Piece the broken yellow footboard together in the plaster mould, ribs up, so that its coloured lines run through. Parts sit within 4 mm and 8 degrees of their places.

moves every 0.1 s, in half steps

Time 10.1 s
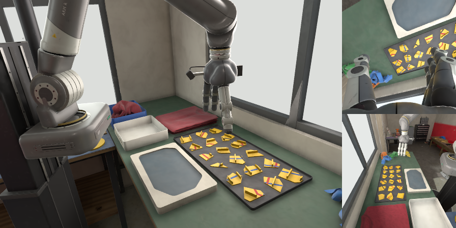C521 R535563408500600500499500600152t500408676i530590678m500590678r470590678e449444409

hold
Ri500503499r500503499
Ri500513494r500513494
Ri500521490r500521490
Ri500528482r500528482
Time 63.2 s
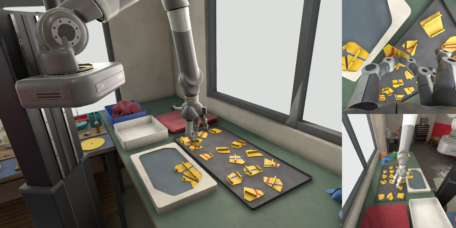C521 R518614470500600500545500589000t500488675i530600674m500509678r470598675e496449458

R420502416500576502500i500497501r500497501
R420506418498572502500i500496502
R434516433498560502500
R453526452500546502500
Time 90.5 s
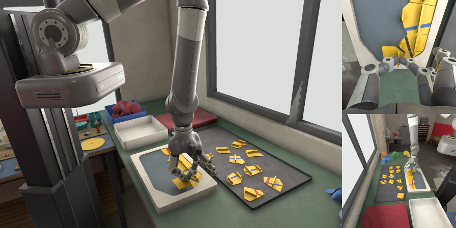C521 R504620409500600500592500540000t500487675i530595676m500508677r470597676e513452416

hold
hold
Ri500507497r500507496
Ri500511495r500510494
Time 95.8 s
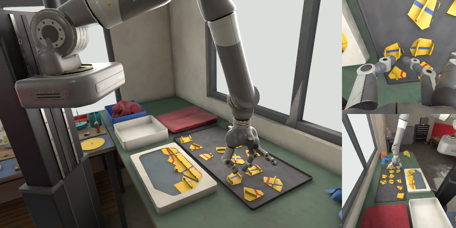C521 R556625418500600500598500522015t500480675i530625657m500518678r470624657e518465410

R502530500t500504500m500495500
R500518500
R498510500t500503501m500495500
Rt500503501m500495500
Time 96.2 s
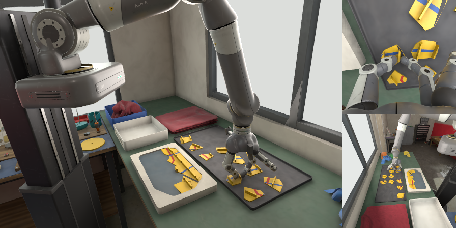C521 R556629418500600500598500522006t500484675i530625657m500513678r470624657e519469410

R500502500t500504500m500495500
Rt500505500m500499500
Rt500505500m500501500
Rt500499500m500499499
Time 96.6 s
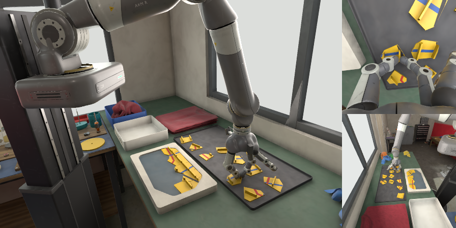C521 R556629418500600500598500522002t500488676i530625657m500512678r470624657e519469410

R500500500t500505498i500498502m500488496r500499501
R500492500t500510495i500494505m500478490r500495504
R498476500t500516492i500493506m500473486r500491507
R488450501500498500500i500492506m500476487r500492507
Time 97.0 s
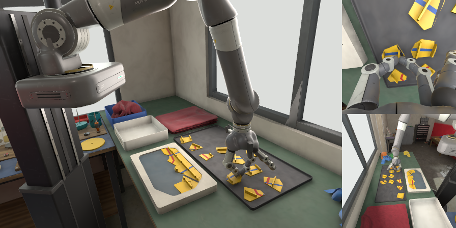C521 R556627418500600500598500522000t500487676i530620661m500508677r470620661e519467410

R472434501500496500500t500517492i500492506m500476488r500492506
R442442503500494500500i500492506r500492506
R412460505500492500500i500492505r500492505
R398480507500490500500i500492505r500492505
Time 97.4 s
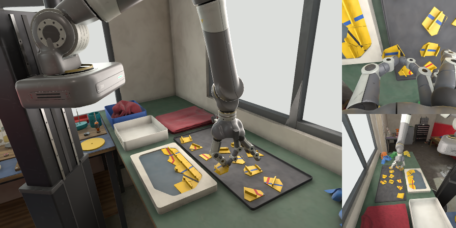C521 R541614419501600500596499527000t500488675i530609669m500508677r470609669e513452412

R394494508500490502500i500492505r500492505
R392500506500490502500i500492505r500492505
R394500508500488502500i500492505r500493504
R392502508498488502500
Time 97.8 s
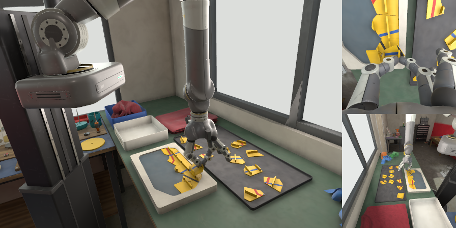C521 R517614421500600500594500535000t500488675i530600674m500508677r470600674e510446419

R396506507498490502500
R412518505500492502500
R434526503500494502500
R464524502500496502500e506530538
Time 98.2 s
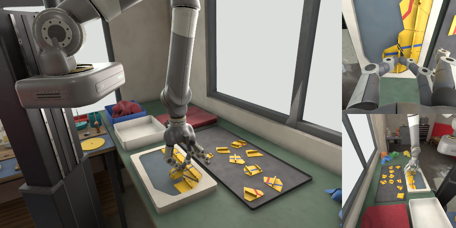C521 R499618422500600500591500541000t500488675i530598675m500508677r470599675e510450430

R488516501i500501499r500498500e503520524
R496508500e504510504
Re502502496
Ri500498500r500497501
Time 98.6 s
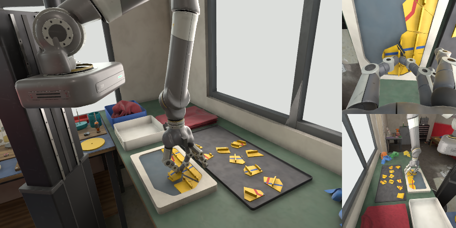C521 R499620422499600500591501541000t500488675i530599675m500508677r470597675e510453432

hold
R500500502500500498500i500508495r500506497
Ri500510494r500511494
Ri500510494
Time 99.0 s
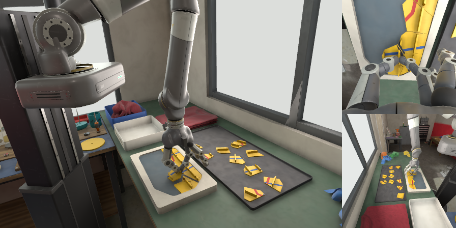C521 R499620422500600500591500541000t500488675i530603672m500508677r470600673e510453433

Ri500510494r500510494
Ri500510493r500510494
Ri500510493r500510493
Ri500509493r500510493
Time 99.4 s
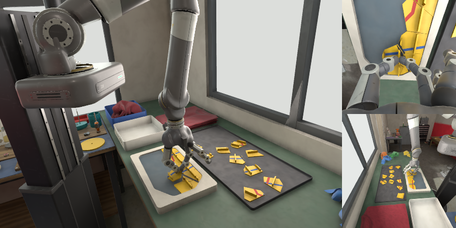C521 R499620422500600500591500541000t500488675i530615663m500508677r470614665e510453433

Rr500509493
hold
hold
R500502500
